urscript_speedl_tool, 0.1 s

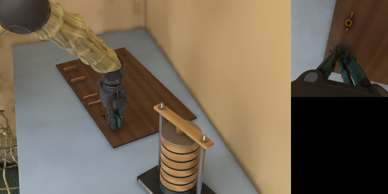R -113 898 1103, -1 100 1, 88 1 47, 12. Base. Camera 942, 0 58 81, 100 0 0

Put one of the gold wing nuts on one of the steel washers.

speedl(in_tool([-0.094, 0.015, -0.194, 0.00, 0.00, 0.00]), a=5)
rq_move(255)
set_base([0.000, 0.000, 0.00])
